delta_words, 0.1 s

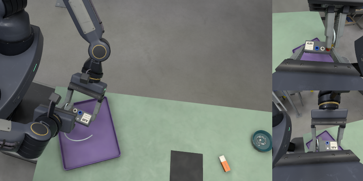R -157 809 305, 19 71 68, 96 0 -27, 8. L -122 854 301, -28 65 -70, -93 0 37, 90. Camera 1050, 7 91 41, 100 -8 0

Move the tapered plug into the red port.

R down 9 tipaway 0 close 8 L right 0 close 10
